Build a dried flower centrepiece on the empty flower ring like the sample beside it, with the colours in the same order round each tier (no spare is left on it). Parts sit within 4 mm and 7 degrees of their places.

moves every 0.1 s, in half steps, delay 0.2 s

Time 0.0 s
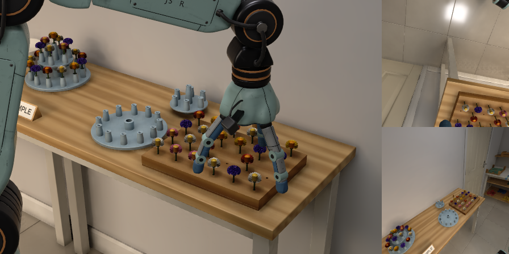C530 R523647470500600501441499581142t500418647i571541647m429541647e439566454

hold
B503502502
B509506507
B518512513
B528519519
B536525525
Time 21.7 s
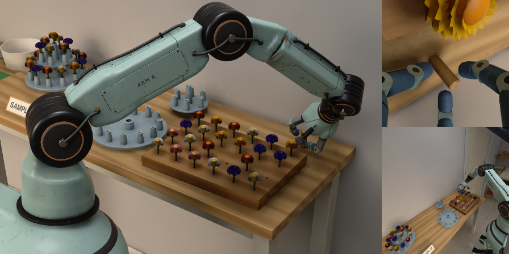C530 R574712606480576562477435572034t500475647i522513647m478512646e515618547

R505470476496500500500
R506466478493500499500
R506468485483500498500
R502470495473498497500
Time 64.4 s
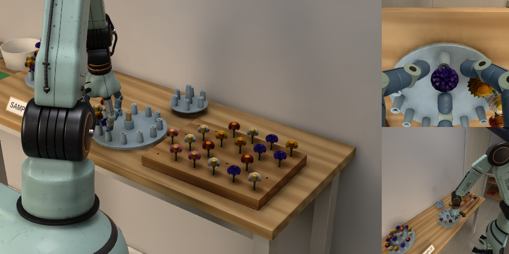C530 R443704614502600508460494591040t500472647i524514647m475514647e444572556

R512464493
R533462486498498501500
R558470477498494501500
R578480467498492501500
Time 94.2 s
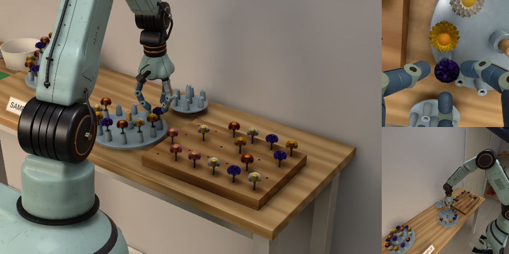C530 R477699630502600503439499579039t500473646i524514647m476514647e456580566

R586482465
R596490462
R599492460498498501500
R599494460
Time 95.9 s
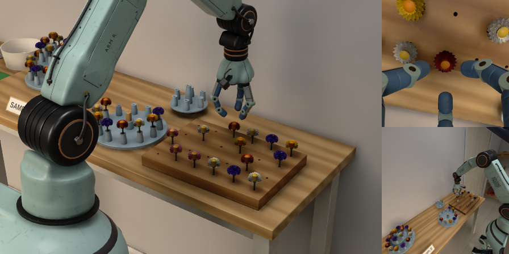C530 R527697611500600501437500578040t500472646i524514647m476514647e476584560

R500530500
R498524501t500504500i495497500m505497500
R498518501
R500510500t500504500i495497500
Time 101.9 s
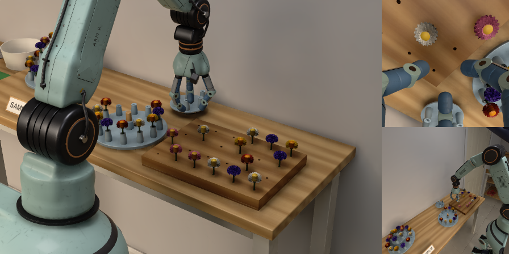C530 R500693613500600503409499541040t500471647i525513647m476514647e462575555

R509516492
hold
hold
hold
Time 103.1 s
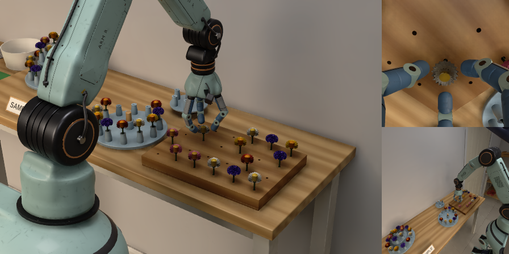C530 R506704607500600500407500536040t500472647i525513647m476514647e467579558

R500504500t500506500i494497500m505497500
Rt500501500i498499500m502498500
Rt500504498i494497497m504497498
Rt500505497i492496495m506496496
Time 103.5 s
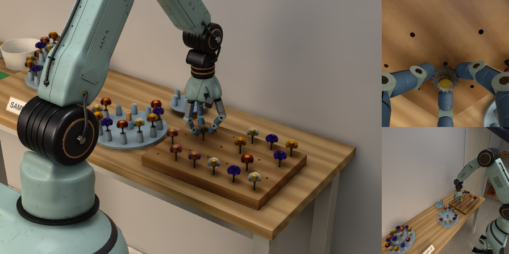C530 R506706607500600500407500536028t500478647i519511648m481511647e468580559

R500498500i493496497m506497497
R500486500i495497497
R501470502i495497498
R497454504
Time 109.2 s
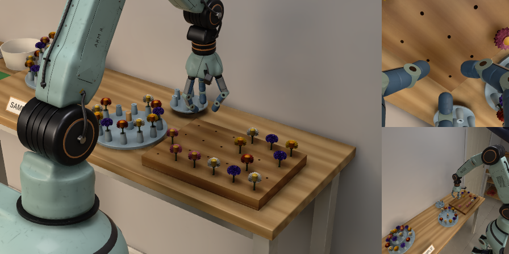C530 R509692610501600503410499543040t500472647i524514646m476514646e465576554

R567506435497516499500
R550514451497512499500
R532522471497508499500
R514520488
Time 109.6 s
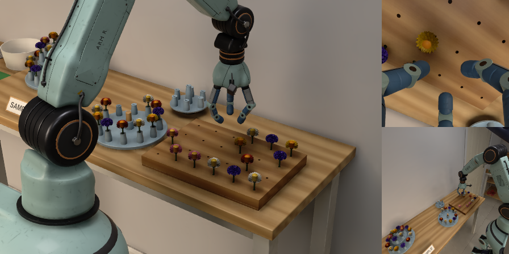C530 R525692595500600501416499555040t500472647i524514646m476514646e471577551

hold
hold
R500500500
R502510499
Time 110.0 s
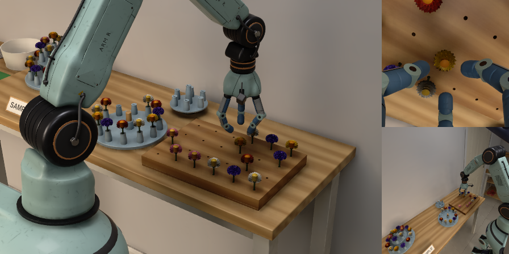C530 R529696591500600500418499558040t500472647i524514646m476514646e474579551

R501520497
R499528498
R500532500
R500532500
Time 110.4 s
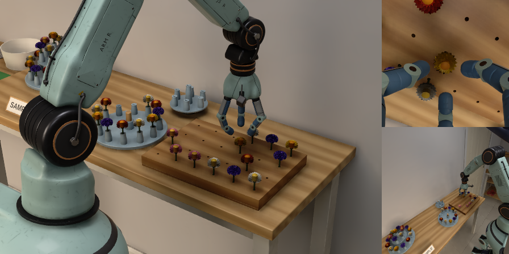C530 R529698591500600500418500557040t500472647i524514646m476514646e475579551

R500526500t500506500i496498500m504498500
R500518500
R500510500t500506499m504498500
Rt500506500i496498500m504497500
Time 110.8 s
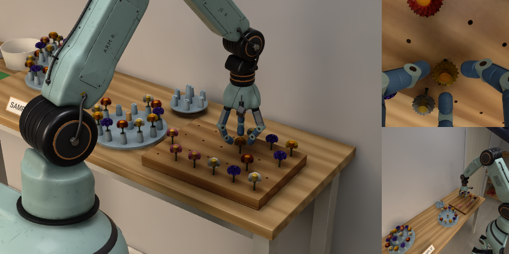C530 R529704591500600500418500558038t500473647i524514646m476514646e478582554

Rt500505500i496498500m504497500
Rt500501500i500499500m501499500
Rt500503498i496497498m505497498
R500498500t500504497i495497497m506497497
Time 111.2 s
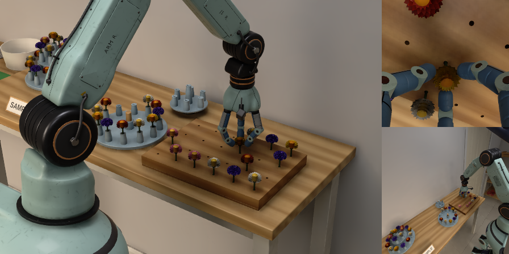C530 R529705591500600500418500558029t500479647i520512647m480512647e478582554

R500484500t500506497i493496497m507496497
R498468501t500505498
R491450508i494497498
R479442519500502500500
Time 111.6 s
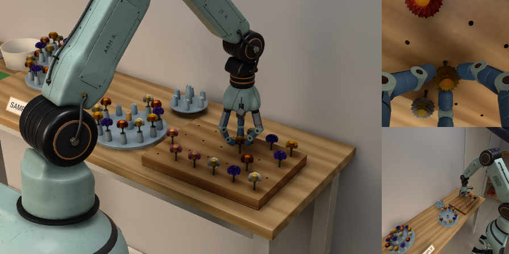C530 R529704591500600500418500558028t500480646i520511646m481511646e478582554

R455448539500508500500
R435458560498512501500
R423470571498514501500
R418478574500516500500
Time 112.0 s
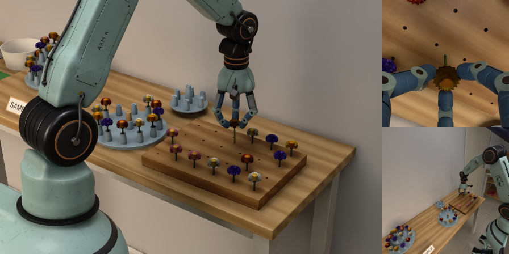C530 R524693595500600500420500560027t500480646i519512646m481511646e471577551

R418482574502516499500
R419482573501516502500
R419482573501514502500
R419484573501514502500
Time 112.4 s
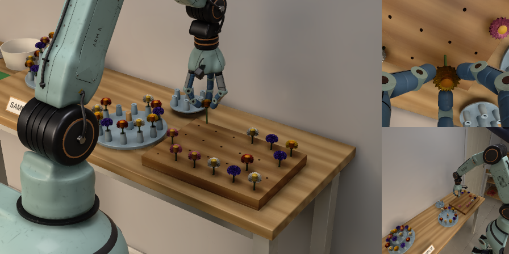C530 R506687611501600500427501568027t500480646i519512646m481511646e463575554

R418484574501516502500
R418484571501516502500
R418482574503516501500
R418484574500514500500
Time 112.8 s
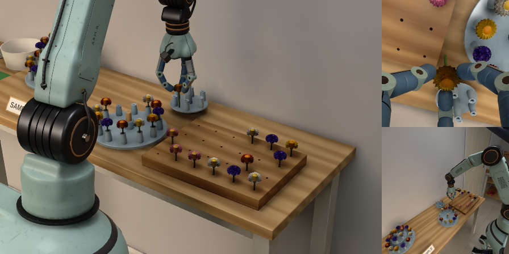C530 R488684626500600499435501576027t500480646i519512646m481511646e457576559

R419492576500514500500
R419504573503516501500
R429526565503516501500
R441544554501512502500
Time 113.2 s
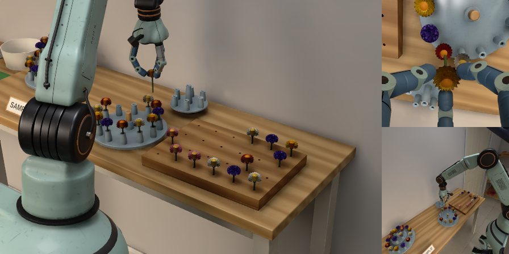C530 R470681642501600499444501583027t500480646i519512646m481511646e452579566

R464550534501508502500i495496498
R485544513
R498526501501502502500
hold
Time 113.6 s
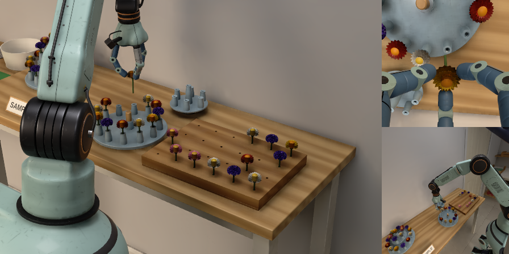C530 R457688653501600499452501588027t500480646i519512646m481511646e449586576

hold
hold
R501500497505500497500
R500502496510500497500
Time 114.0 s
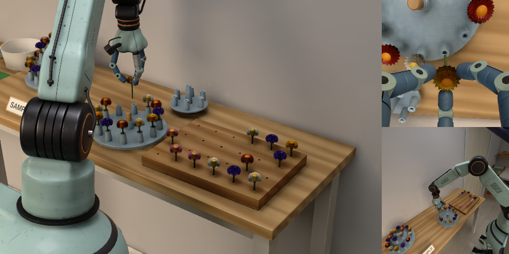C530 R457692653500600499453500588027t500480646i520511646m481511646e449587578

R499506494511500496500
R500508496511500496500
R499512498510500497500
R499518498506500499500
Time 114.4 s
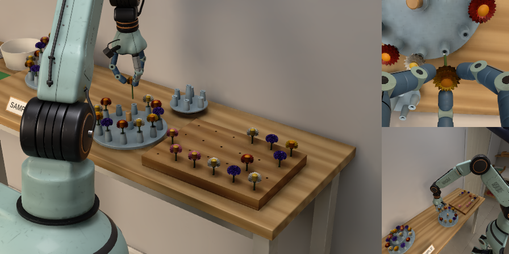C530 R457692653502600505453496588027t500480646i520511646m481511646e448585575

R500522500503500498500
R502524499
R500526500
R500528500
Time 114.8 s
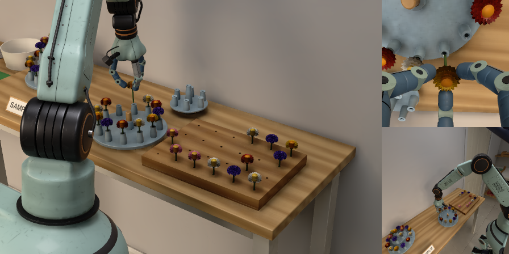C530 R457696653504599510453492588027t500480646i520511646m481511646e448584574

R500526500
R500524500t500504499i496497498m505498498
R500516500t500501500i499499500m502499500
R500508500t500499500i501501500m499500500
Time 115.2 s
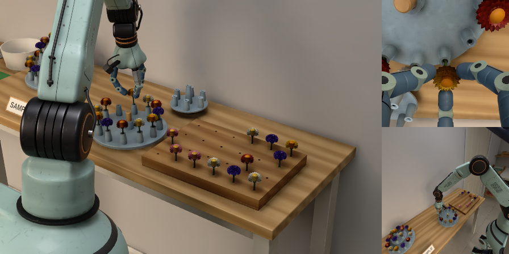C530 R457702652504599510453493588027t500480646i520511646m481511646e448586577

Rt500497500i503502500m497501500
Rt500495500i504503500m496502500
R500500500
Rt500496500i501501500
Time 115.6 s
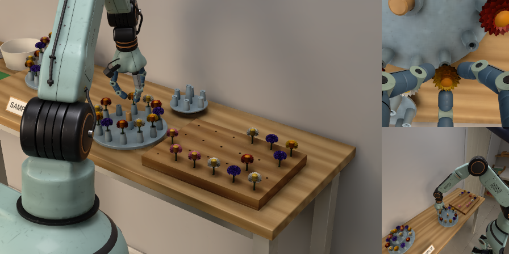C530 R457704653504599510453493588031t500478647i521512646m480512647e449587578

hold
R500488500
R500470500498500501500
R510460485i501500500m499500500
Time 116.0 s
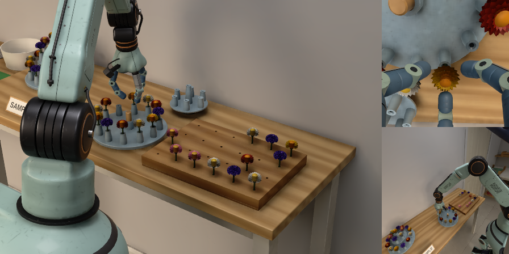C530 R457704653504599511453493588039t500473647i524514647m476514647e449587578

R524462466498498501500
R540472441497498502500
R553484422497496502500
R561492413498494501500
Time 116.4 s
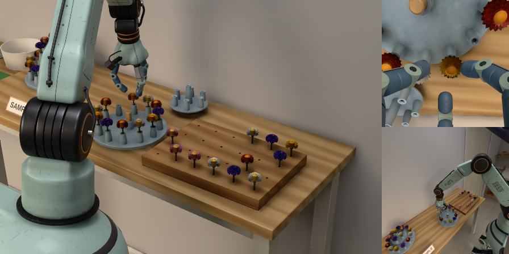C530 R459697649503599510453493588040t500472647i524514647m476514647e449583573

R562496410497494499500
R561496408496496500500
R561496408496496500500
R560496411496494500500
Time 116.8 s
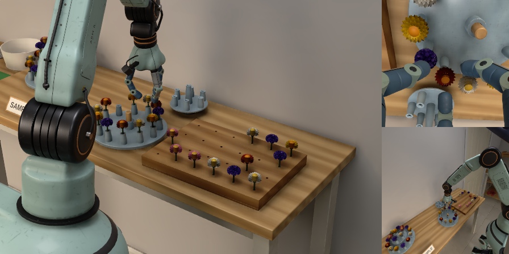C530 R472694631502600509450494586040t500472647i525514647m476514647e453576561

R560498411496494500500
R562498410496496500500
R562496410496496500500
R560496411496494500500
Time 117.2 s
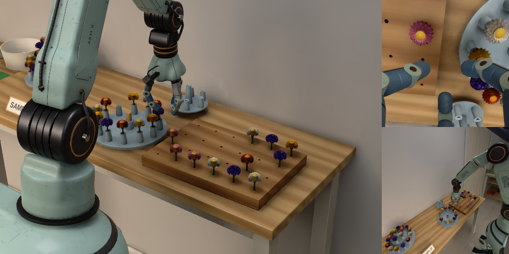C530 R486694612501600507447495584040t500472647i525514647m476514647e455572551

R562496410496494500500
R562496410496494500500
R562496410
R562496410496496497500
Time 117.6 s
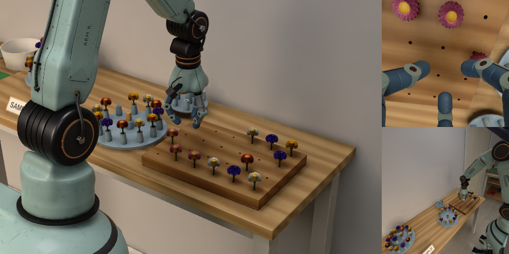C530 R499693592500600505443496582040t500472647i525514647m476514647e457569543

R562496410495494498500
R561500413495494498500
R559504416496496500500
R548512434496496500500
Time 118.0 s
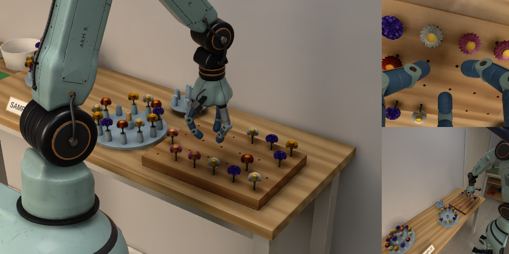C530 R513692573500600503440498580040t500472647i525514647m476514647e459569538

R530522460
R515522482
R505510493497500499500
R500502500
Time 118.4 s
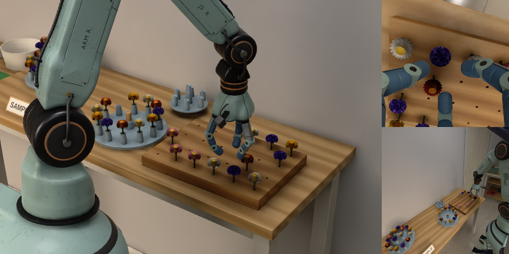C530 R523694559500600501438499578040t500472647i525514647m476514647e465570537

hold
hold
R500506500
R500516500
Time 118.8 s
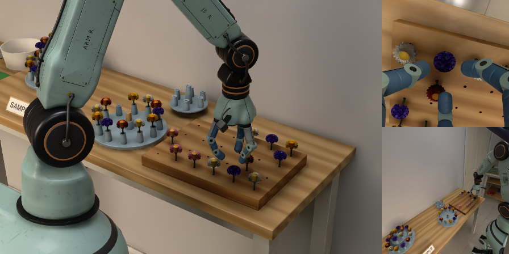C530 R524696558500600500438500578040t500472647i525514647m476514647e466571537

R500526500
R502532499
R502532499
R500528500t500501500i499500500m502499500
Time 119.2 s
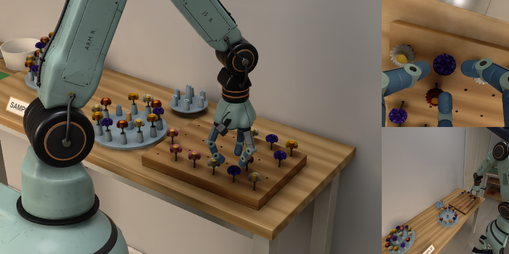C530 R524699558500600500438500578040t500472647i525514647m476514647e468572538

R500522500t500505500i496498500m505497500
R500514500m505497500
Rt500505500i496498500m505497500
Rt500505500i496498500m505497500
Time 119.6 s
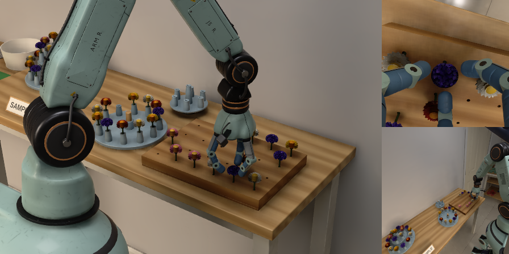C530 R524705558500600500438500578037t500474647i524514647m477513647e473574540

Rt500505500i496497500m505497500
Rt500502499i498499499m503499498
Rt500504498i494496497m507496496
R500492500
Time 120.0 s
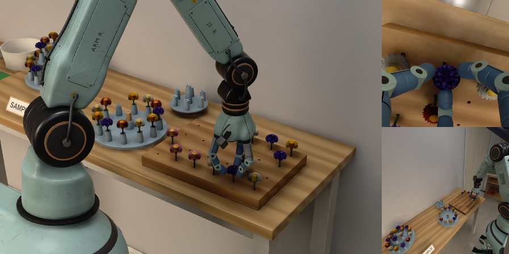C530 R524706558500600500438500578028t500479647i520512647m481510648e473574540

R500476500
R499454503i494497498
R497436504
R487424514500502500500
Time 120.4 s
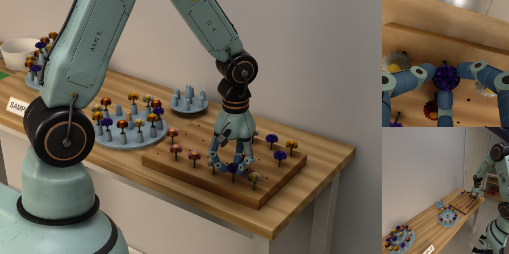C530 R524703558500600500438500578027t500479647i520511647m482510647e471573540

R476416530
R461424549500504500500
R448442566500504500500
R441464575500504500500
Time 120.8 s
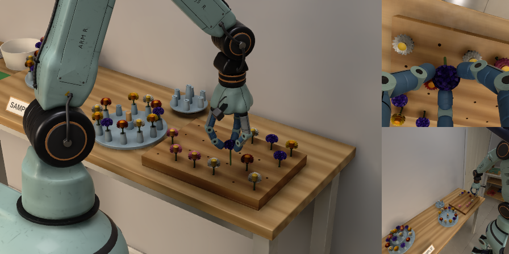C530 R521687562501600500439500579027t500479647i520511647m482510647e459568535

R438478581501504502500
R436490582501504502500
R433498584501506502500
R433504584
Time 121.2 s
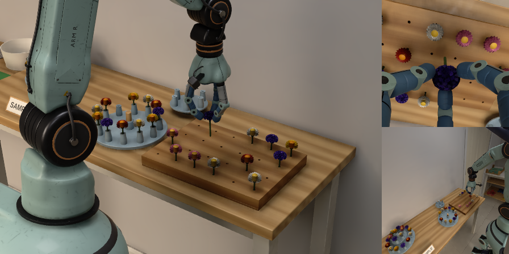C530 R508678577501600500441501581027t500479647i520511647m482510647e450566534

R434508586501504502500t500505498m505497498
R434512586501504502500
R435514585501504502500
R434514583503504501500
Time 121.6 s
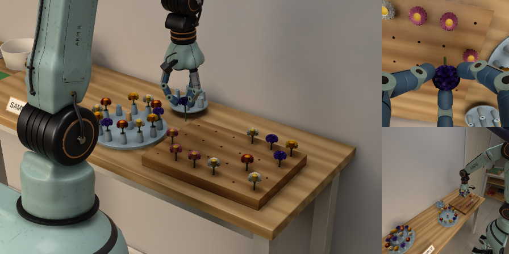C530 R493678595501600499444501583027t500479647i520511647m482510647e450566537

R433514584503504501500
R433516584501506502500
R435516585
R435516585503504501500
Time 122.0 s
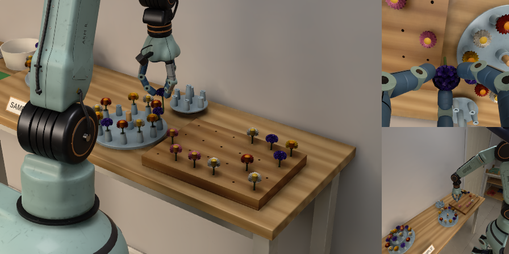C530 R479680612501600499447501585027t500479647i520511647m482510647e451569546

R434514583503504501500
R433514584501504502500
R434514583501504502500
R438518581503504501500
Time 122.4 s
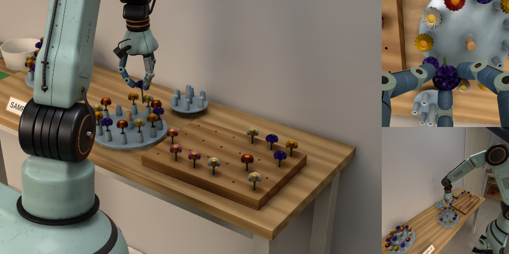C530 R464683630501600499450501586027t500479647i520511647m482510647e449574558

R439520576503504501500
R453526559501504502500
R473532534
R491526512
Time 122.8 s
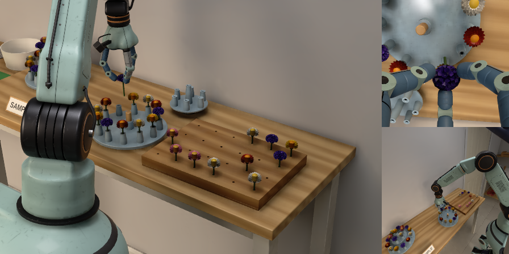C530 R450687647501600499453501588027t500479647i520511647m482510647e446581572

R499512503503500501500
R500502500
hold
hold
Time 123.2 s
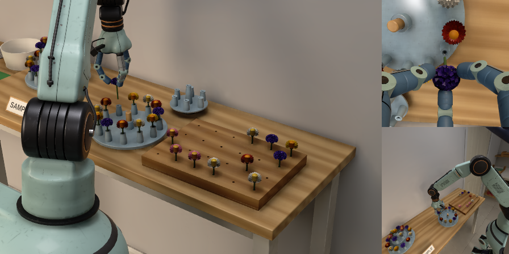C530 R446692652500600500453500589027t500479647i520511647m482510647e445585577

R502502499503500501500
R502506495507500501500
R500512496507500501500
R500516496505500502500
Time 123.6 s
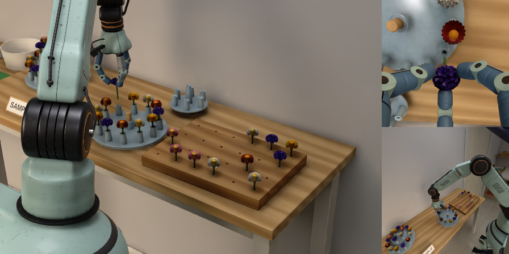C530 R446692651500600501454499589027t500479647i520511647m482510647e445585576

R500520500
R500522500
R500526500
R500528500
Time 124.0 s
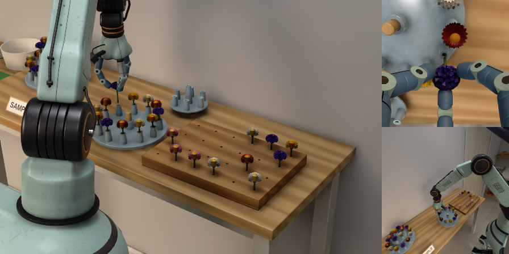C530 R446695651499600505454495588027t500479647i520511647m482510647e445584575

R500528500
R500526500i494497497m504497498
R500520500t500502499i497499499m502498499
R500510500t500499500i501500500m500501500
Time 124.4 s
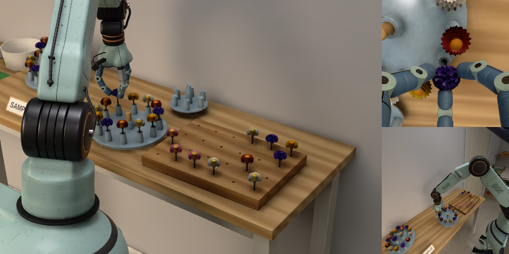C530 R446701651499600505454495588027t500479647i520511647m482510647e445586578

Rt500498500i503501500m498501500
Rt500496500i504502500m497502500
R500500500t500494500i505503500m494504500
Ri502501500m495503500
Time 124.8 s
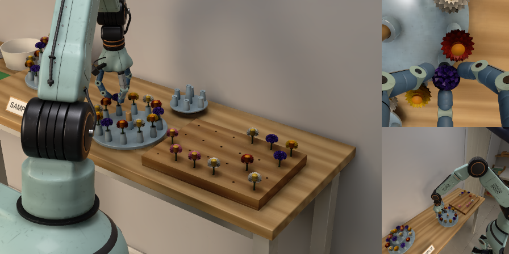C530 R446704651499600505454495588030t500478647i521512647m481511647e445587579

Rm497502500
R500490500
R500474500t500502500i499499500m502499500
R514462504497500499500t500503499i497499499m503498499
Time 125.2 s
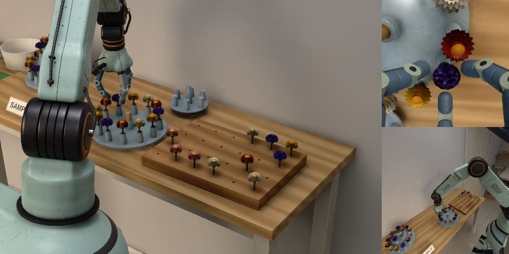C530 R446704651499600505454495588040t500472647i525514647m476514647e445587579

R534458508t500505498i494497498m507496498
R561466514497502499500t500502499i497499499m503499499
R583476517497504499500t500503499i496497498m504498498
R597484521497506499500t500499500i500500501m501500500
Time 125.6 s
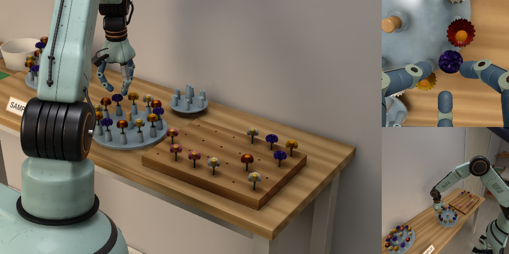C530 R449697652499600504454496589034t500475646i522513646m479512646e446586577

R601488524497508499500t500502500i497498499m503498499
R598490523
R598490523500506500500t500498501i502501501m497501501
R597492521499508498500t500501500i498499500m501499500
